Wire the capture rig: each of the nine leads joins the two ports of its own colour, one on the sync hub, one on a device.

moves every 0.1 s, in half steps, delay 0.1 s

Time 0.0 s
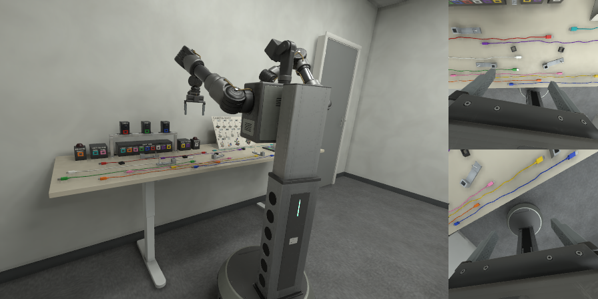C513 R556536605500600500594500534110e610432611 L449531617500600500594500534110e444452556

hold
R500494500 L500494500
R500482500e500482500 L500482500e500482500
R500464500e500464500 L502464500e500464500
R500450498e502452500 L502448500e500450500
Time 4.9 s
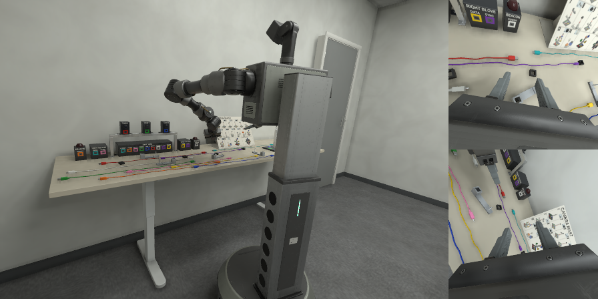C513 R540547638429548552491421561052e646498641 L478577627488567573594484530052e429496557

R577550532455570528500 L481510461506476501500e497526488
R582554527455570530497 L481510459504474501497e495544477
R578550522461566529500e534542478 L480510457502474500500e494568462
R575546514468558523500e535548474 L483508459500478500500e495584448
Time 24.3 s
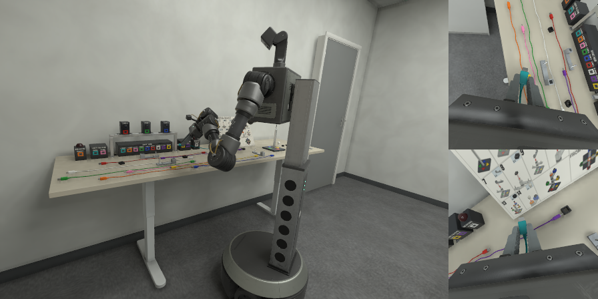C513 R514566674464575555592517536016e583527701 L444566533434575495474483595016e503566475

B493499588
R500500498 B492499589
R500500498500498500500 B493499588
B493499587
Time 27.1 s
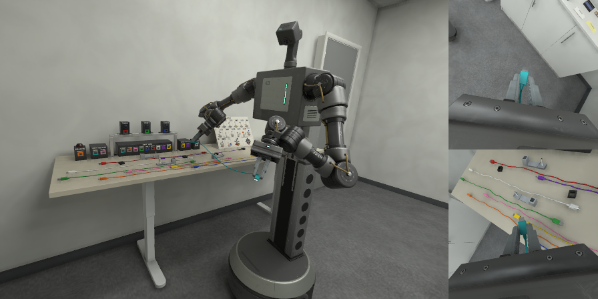C513 R454566567434575502522517596016e471527639 L530566429467575443407483532016e612566445

hold
B504500501
B511500502
B520500503
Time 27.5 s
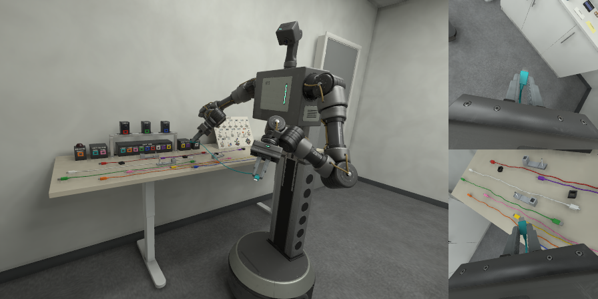C513 R453566567434575502522517596016e469527638 L529566428466575443407483532016e610566444

B528500504
B536500505
B542500506
B547500506
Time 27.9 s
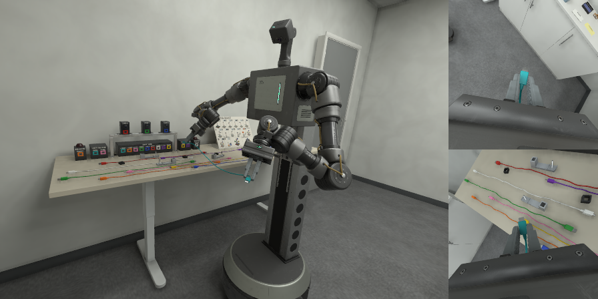C513 R440566558434575501521517596016e456527630 L517566421467575443407483531016e599566437

B553500507
B560501508
B564501508
B568501507
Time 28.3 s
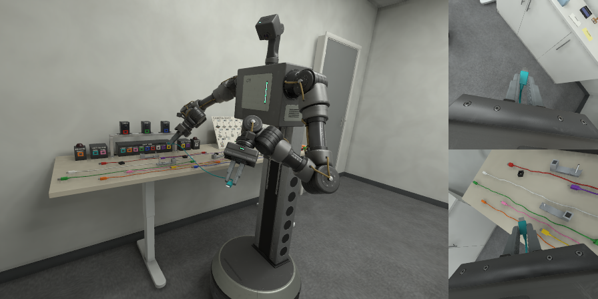C513 R419566543434575500519517597016e433527615 L500566407469575442406483529016e581566426

B571500506
B573501507
B575501508
B575501509
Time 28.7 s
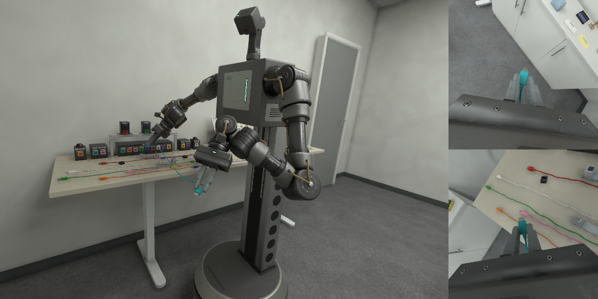C513 R393566524434575498517517597016e406527597 L476566390470575441405483527016e557566411

B575500507
B572500507
B572501508
B568501509
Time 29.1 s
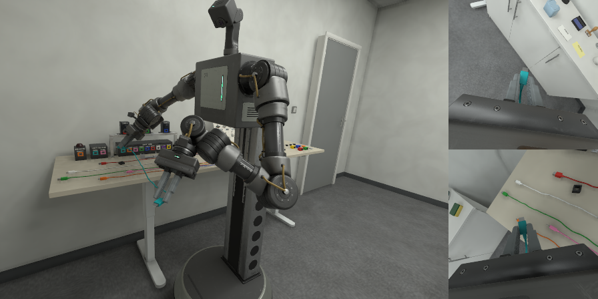C513 R367566504434575497515517597016e378527577 L453566373471575441405483525016e534566395

B564501507
B559500505
B555500506
B549500505
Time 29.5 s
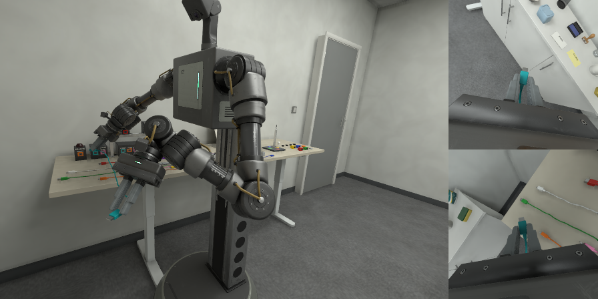C513 R345566487435575496513517598016e356527561 L434566357472575440404483523016e514566381

B542500506
B536500504
B528500504
B520500502
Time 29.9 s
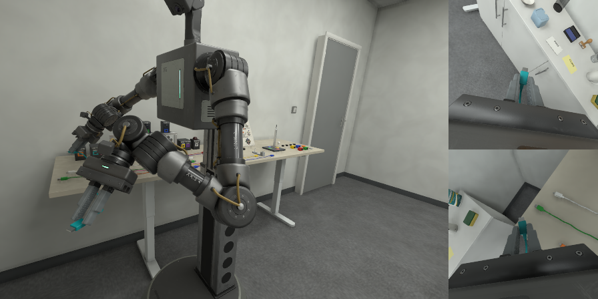C513 R332566477435576495512517598016e342527550 L423566348473575440404483522016e503566373

B512500502
B505500500
B501500496
B500500488
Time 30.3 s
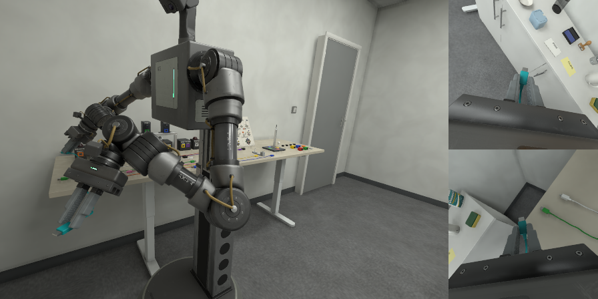C513 R330566475435575495512517598016e339527548 L421566346473575440404483522016e501566371

B500500480
B500500472
R498500502 L496500501 B500500464
B500500457
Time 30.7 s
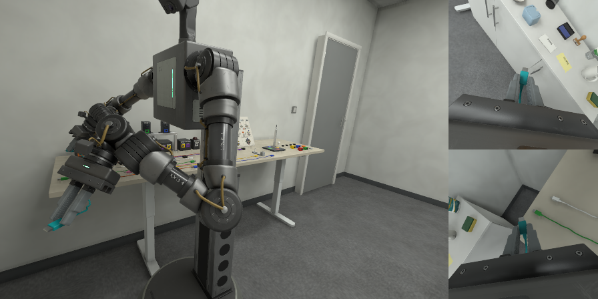C513 R330566485434575500519517597016e345527558 L411566350469575442406483529016e493566369

B500500451
R500500502 B500500445
B500500439
B500500433
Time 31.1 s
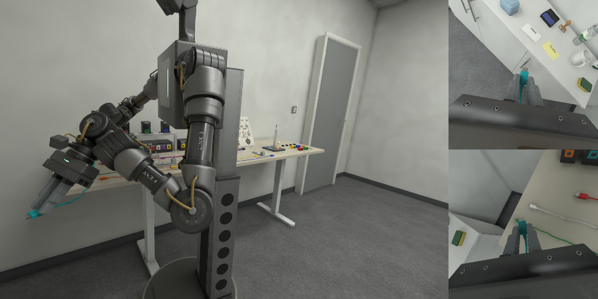C513 R334566507435575510534517593016e359527576 L392566360460575448411483543016e475566366

R500500502 L498500502 B500500428
B500500425
B500500420
B500500417
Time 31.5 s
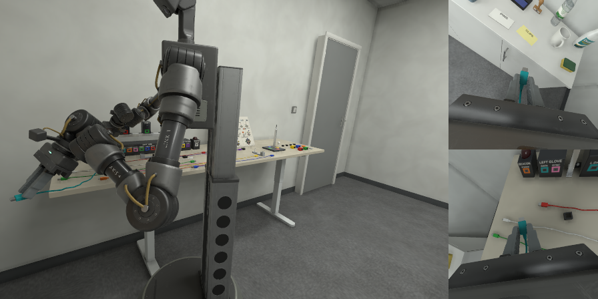C513 R343566536439575524553517583016e383527598 L369566380450575457423483561016e451566368

B500500415
B500500415
B500500413
B500500412
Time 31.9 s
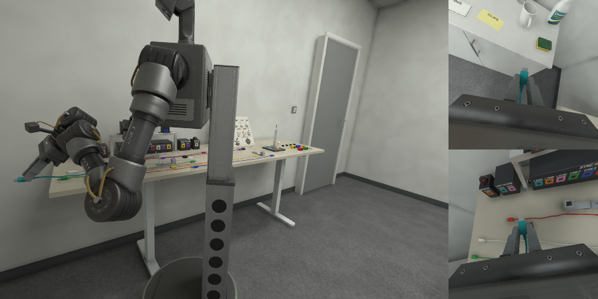C513 R362566565447575538572517567016e417527615 L348566408441575471440483579016e425566376

B500500413
B500500415
B500500415
B500500419
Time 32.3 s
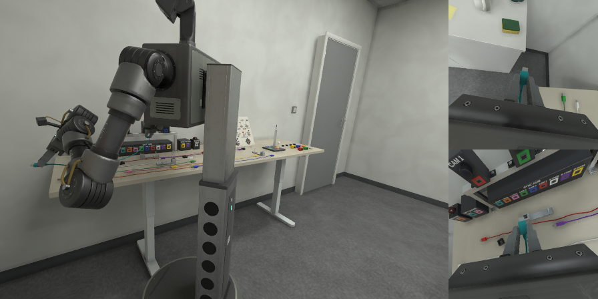C513 R387566589458575550586517548016e452527624 L335566440436575487461483591016e401566389

B500500421
B500500425
B500500431
B500500437
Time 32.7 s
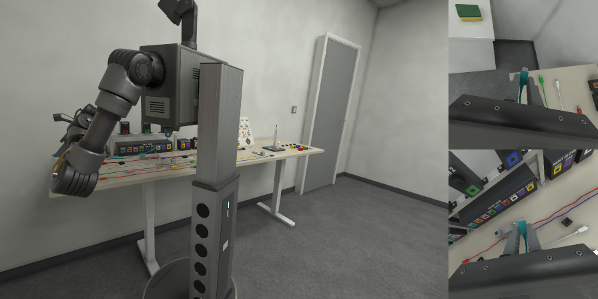C513 R414566604470575558595517528016e485527624 L330566470434575501482483597016e384566406

B500500443
B500500448
L500500498 B500500454
B500500461
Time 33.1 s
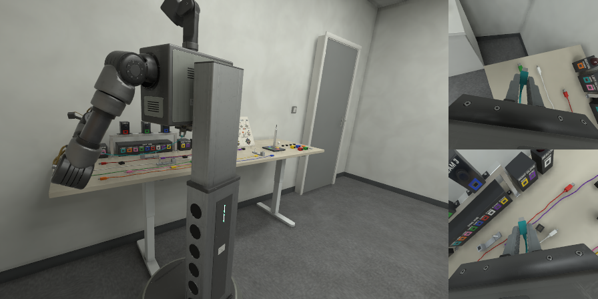C513 R434566611479575562598517513016e507527620 L331566491435575511497483599016e374566420

R498500498 L500498498 B500500469
B500500476
L500500498 B500500485
R498498498 L499500496 B500500492
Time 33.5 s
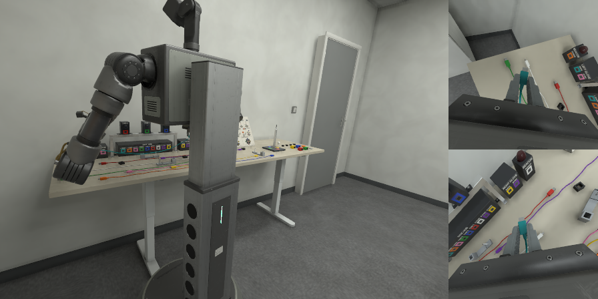C513 R444566613484575564598517505016e518527617 L332566501436575516505483598016e370566427

hold
L500500498
R500500500
hold
hold
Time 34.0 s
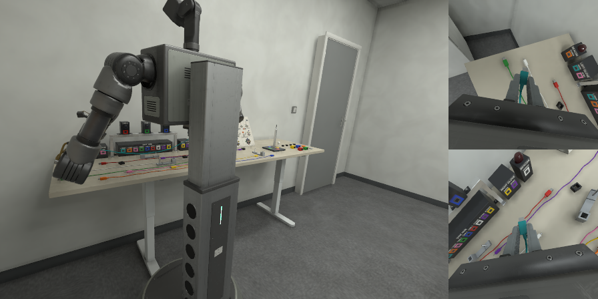C513 R444566613484575564598517505016e518527616 L332566501436575516505483598016e370566427

hold
R500502500 L500502500
R500512500e500514500 L500512500e500514500
R500528500e500530500 L500528500e500530500
R500540500e498542500 L500540500e500544502
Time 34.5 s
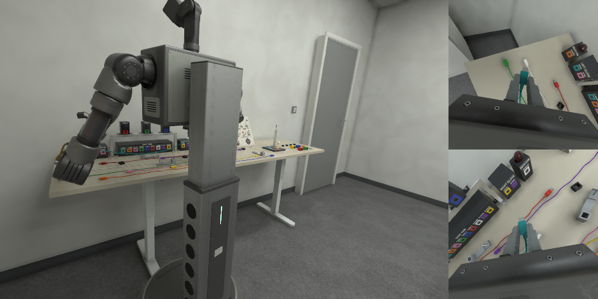C513 R444569613484575564598517505016e518530616 L332569501436575516505483598016e370568427

R500538500e498540500 L500538500e500542502
R500526500e500528500 L500526500e500528502
hold
hold
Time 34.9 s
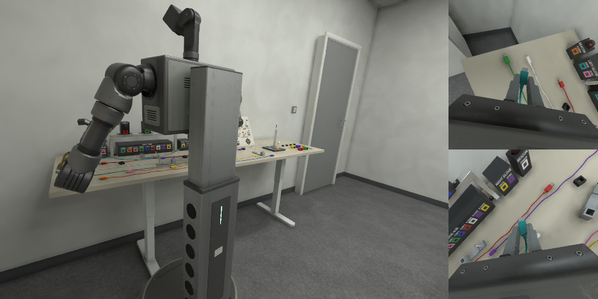C513 R444575613484575564598517505016e518535616 L332575501436575516505483598016e370574427

hold
hold
hold
hold
R473496490500492502500 L495498515498508500500
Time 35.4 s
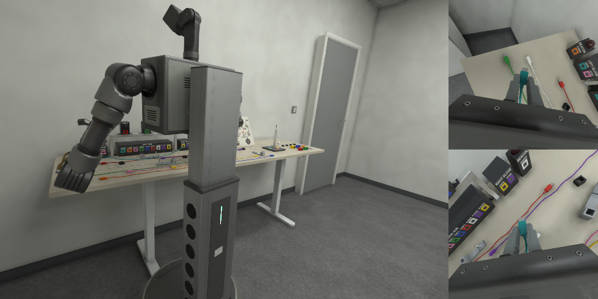C513 R444575613484575564598517505016e518535616 L332575501436575516505483598016e370574427

R442494478501484504500 L489494533498516500500
R411490466501480504500 L481492551496522501500
R395490461501476504500e412524493 L477492562496528499500
R386488457501476504500 L478490566494532499500
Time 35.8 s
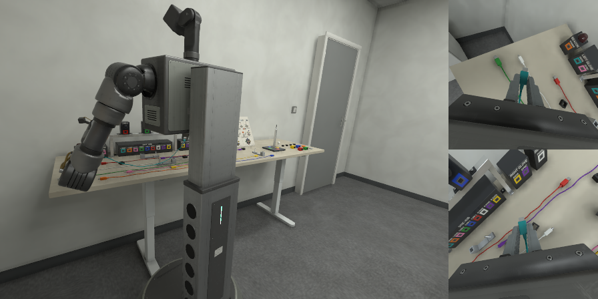C513 R428573607474575561597519518016e505540615 L329573510439576523519486597016e370575434

R388488455502476502500 L480490568494532501500
R390488455502478498500 L480488566495530503500
R390488455501480496500 L482490565497530503500
R392490456503482493500 L481490562497532503500
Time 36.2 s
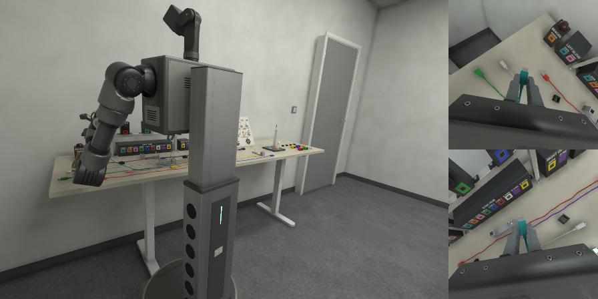C513 R406571598466574557593518533016e485546609 L325571524445577533540490591016e374577448

R392488456503484493500e396512455 L483490561495532503500
R392488454502484491500 L485488561495532503500
R392490454504486489500 L485490561495530503500
R394498456504486489500 L484496557495530503500
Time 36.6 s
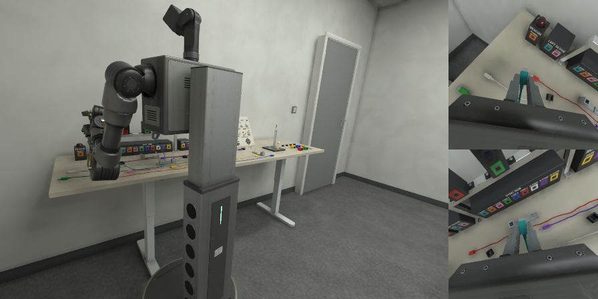C513 R384569589465576555590511543016e463548598 L321569537452577542559494580016e380577464

R393504458504486489500 L482504559495530505500
R395520468502486491500 L481520562497528505500
R399538479503486493500 L477536562497526503500
R410558493501488496500 L476556558497522503500
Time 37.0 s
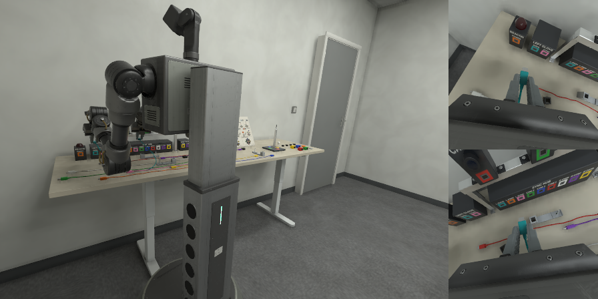C513 R362572582465577553586503551016e448551582 L317573549459578548574497567016e384574477

R419574503501490496500 L476572557497518503500
R430584515502492498500 L474584551498514502500
R441588521502494500500 L475586546500510502500
R458576522502496500500 L481574535500506502500
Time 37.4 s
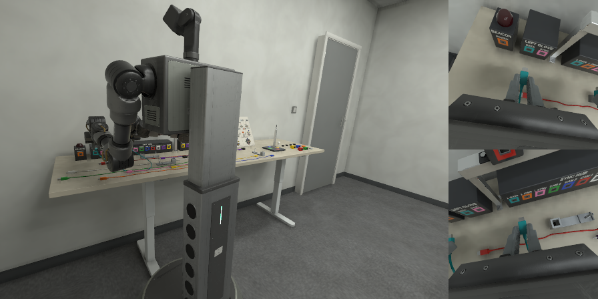C513 R347588584465578552583500556016e441554568 L312589560464578551581499559016e384573480

R469558517 L485558526500504502500
R484532510500498500500 L491532514
R495514505 L497512505500502500500
hold
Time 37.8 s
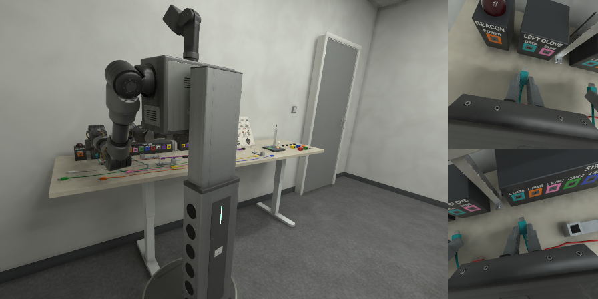C513 R343596586464578552582500557016e439554563 L310597564464578552582500557016e382572480

hold
hold
hold
R487500523 L486498521498498500500
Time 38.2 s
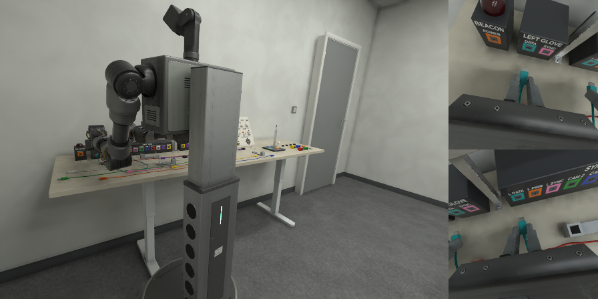C513 R343596586464578552582500557016e439554563 L310597564465578552582500557016e382572480

R473500545498502498500 L472496541
R466500552 L466496550498500498500
R469500548 L471500545
R476498538 L479498535
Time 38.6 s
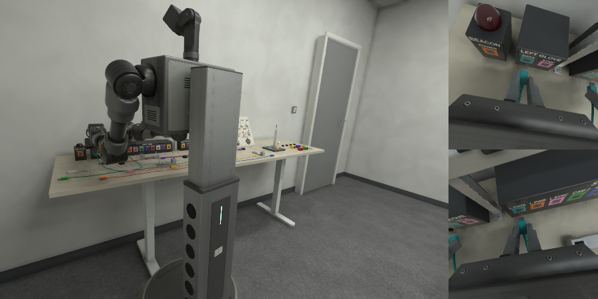C513 R337596595466579551583500556016e433548562 L304596572465579551582500557016e374565487

R482496529 L483496526
R485498526 L484496522
R484498528 L481496527
R485498526 L483496526
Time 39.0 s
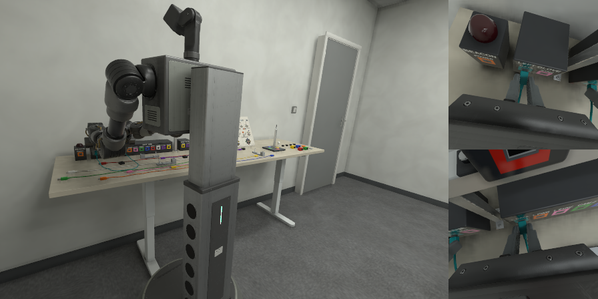C513 R335596598466580550583499556016e429543561 L302596575466580549582500557016e371561490

R490500521 L488498521
R496500511 L498498509
R504500501 L504498499
R506500499 L505498497
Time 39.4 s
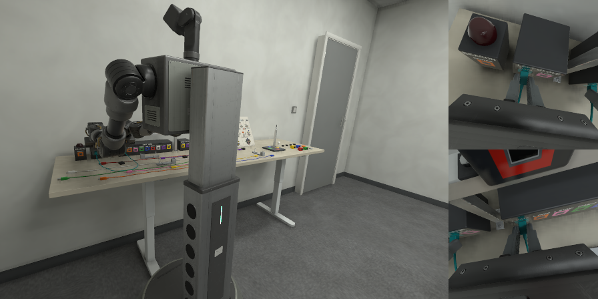C513 R335596598466579550583500556016e430545562 L302596575465579550582500557016e371562490

hold
R504500501 L504498499
R502500502 L503498497
hold
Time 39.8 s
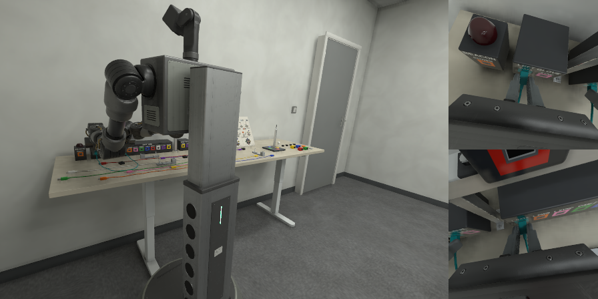C513 R335596598465579551582500557016e431546562 L302596575465579551582500557016e372563489

hold
R504500501500502500510 L503498497500500500511
R504500501500502500509
hold
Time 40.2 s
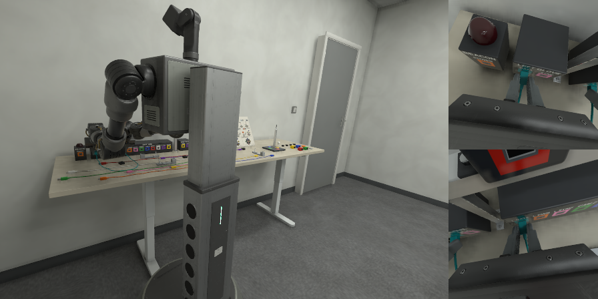C513 R335596598465578551583500556016e431545562 L302596575465579551582500557027e372563489

hold
hold
hold
hold
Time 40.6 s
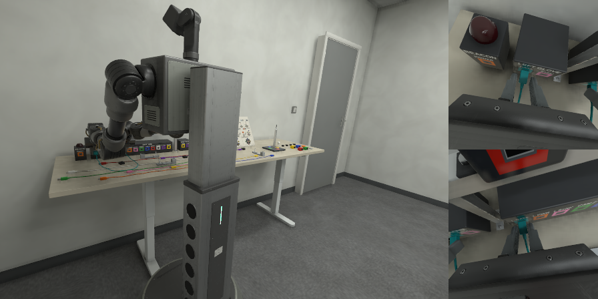C513 R335596599465579551583500556025e431546562 L302596575465579551582500557027e372563489

hold
R507488492 L505492495
R518468480 L511478485
R547460480500504500500 L520468469500496500500
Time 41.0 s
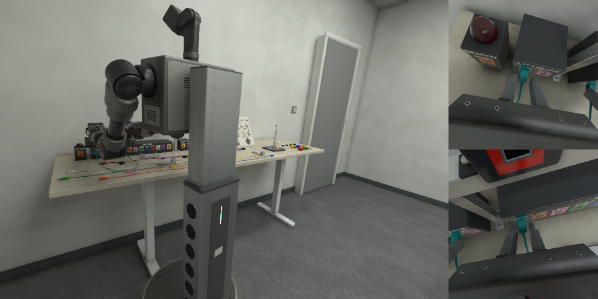C513 R337593597465579551583500556025e433547563 L303595574465579551582500557027e373564488

R584466490500508502500 L528462449502490502500
R611480504502512502500 L532472432502484502500
R621492510502514500500 L533482419504478501500
R622496514500516500500 L533492415504474501500
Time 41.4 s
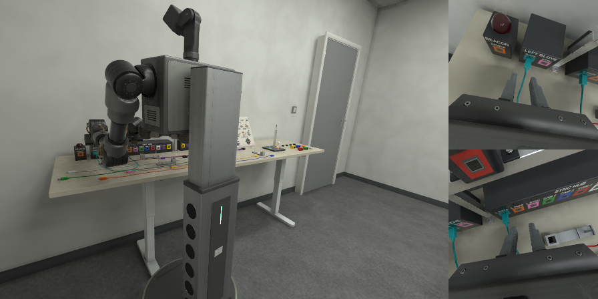C513 R356588596468578554586501550025e448556575 L309588561459577548576500565027e379572479

R622498514500516500500 L532494413504472501500
R624496514502516500500 L532494413504472501500
R622496516502516500500 L532494413504474501500
R623496518502516500500 L532494413502474502500
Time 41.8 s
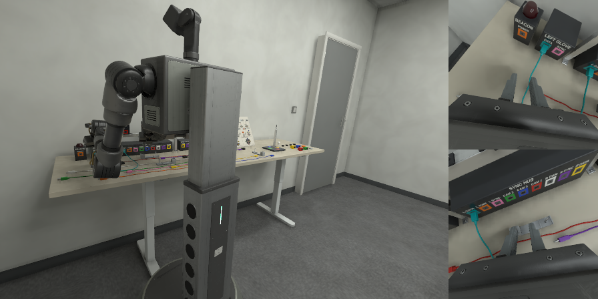C513 R380587599473577558591501541025e465556591 L316587544450575542562498578027e377577458

R623496518500516502500 L532494413502474502500
R622494516502516502500 L532494413504474501500
R622494514502516500500 L532496413504474501500
R620494517502516500500 L532496413502472502500
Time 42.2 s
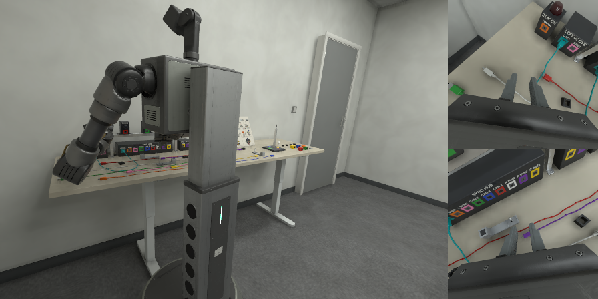C513 R405586602478576561595502531025e481548606 L323586527442573535547496588027e355566434

R620496517500514502500 L532496411502472502500
R623496518501514504500 L533494409502472502500
R624494516500514502500 L535494408502472502500
R624494516502516502500 L533494409502472502500
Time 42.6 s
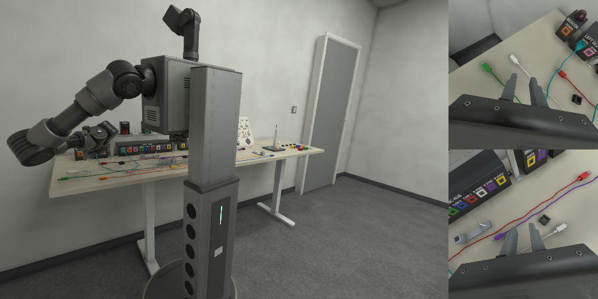C513 R429585605483575564597504523025e500541615 L330584509435572524530495595027e337546424

R620494515502516500500 L530494414502474502500
R607494513502516498500 L526496425502478502500
R588496511502514498500 L520498442500482502500
R559498508502510498500 L512498463500488502500
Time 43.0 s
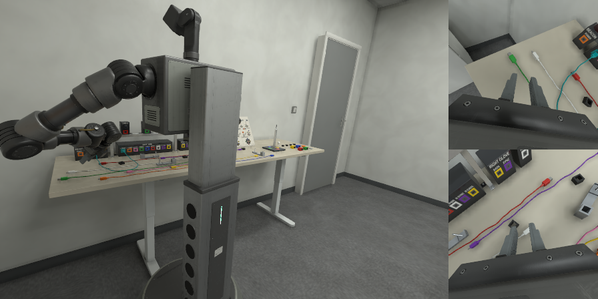C513 R451584608489574566599503512025e517533618 L336583494431571515515493599027e335542418

R526500505
R506500501
hold
hold
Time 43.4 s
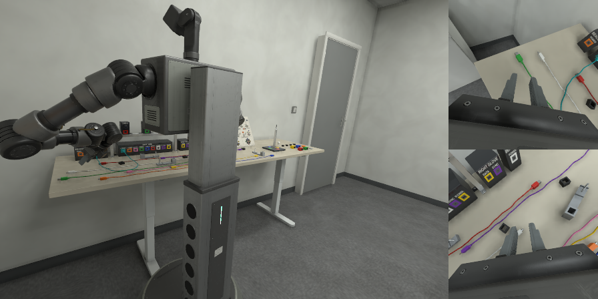C513 R454584608491574566599502510025e519532618 L336583492430570514513493599027e335542417

hold
R500492500e495488503 L500492500e502494500
R500480500e495474503 L500478500e502480500
R498464500e496462501 L500464500e500464502
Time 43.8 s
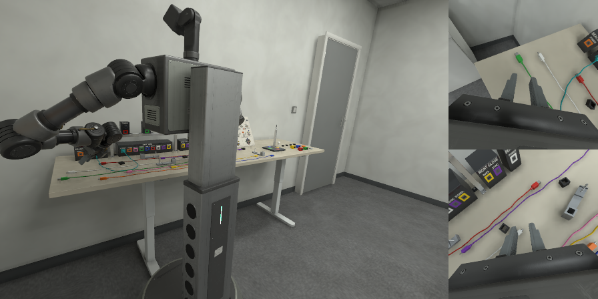C513 R454582608491574566599502510025e519530618 L336581492430570514513493599027e335540417

R500450500e500458500 L500452500e500456502
R500446500e500456500 L502446500e500456500
R500450500e500456500 L500450500e500456500
R500454500e500456500 L500454500e500458500
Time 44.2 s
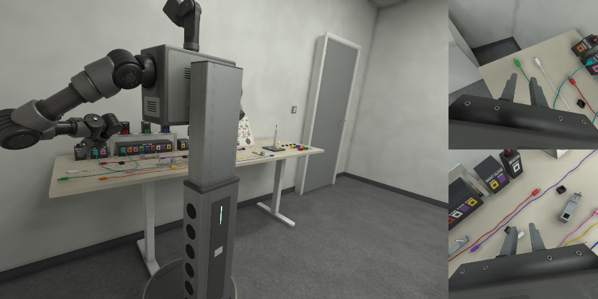C513 R454572608491574566599502510025e519521618 L336571492430570514513493599027e335531417

R500456500e500456500 L500456500e500456500
R500458500e500456500 L500458500e500456500
R500458500e500456500 L500458500e500456500
R500456500e500456500 L500456500e500456500
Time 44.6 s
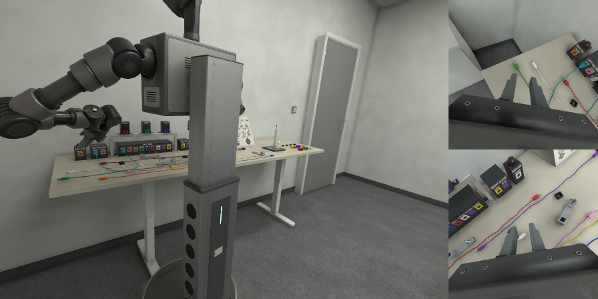C513 R454563608491574566599502510025e519512618 L336562492430570514513493599027e335522417

R500456500e500456500 L500456500e500456500
R500460500e500456500 L500460500e500456500
R502470500e500460498 L500470498e500458500
Re500476498 Le500474500
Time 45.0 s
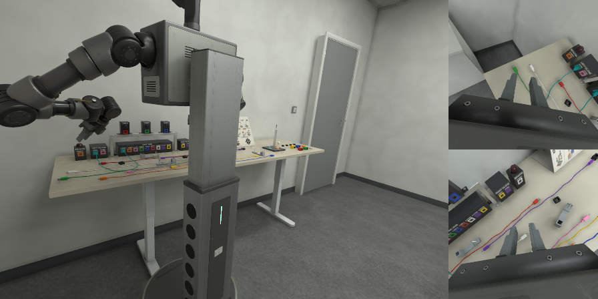C513 R454555608491574566599502510025e519504618 L336554492430570514513493599027e335514417

L500496500
hold
R498498500
hold
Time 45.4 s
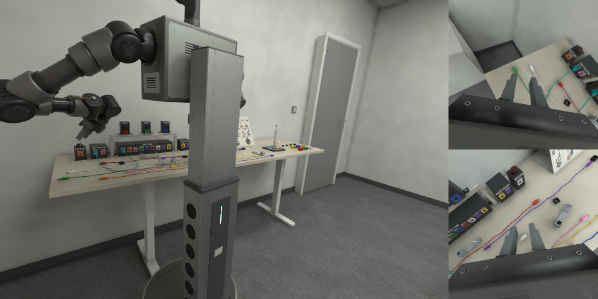C513 R454555608491574566599502510025e519503618 L336554492430570514513493599027e335512417

hold
R522514505500510500500 L515516511502496498500
R548534512498520498500 L528534527503492493500
R574554521498530498500 L547554545504490489500
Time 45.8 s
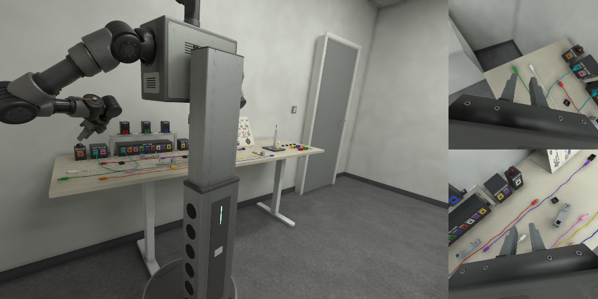C513 R458558609496575567600502504025e521503617 L338557494431571513510492599027e337516420

R590564525498536498500 L555566555505490487500
R596568526498538500500 L562572558505488487500
R597570524498538500500 L562574558503486487500
R595568522498538498500 L559572557504484489500
